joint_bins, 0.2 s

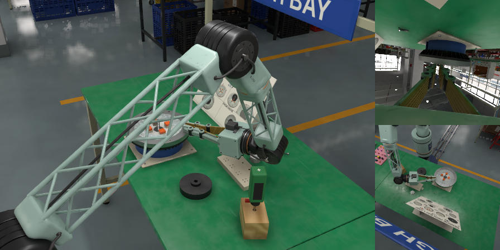R joints 77 58 97 72 90 25, 507 -626 114, 86 50 -13, -50 86 1, 9. Torso joints 34. Camera -592 -102 913, 76 -36 -54, -43 -90 -1

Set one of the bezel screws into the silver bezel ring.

128 128 128 128 128 128 35 128
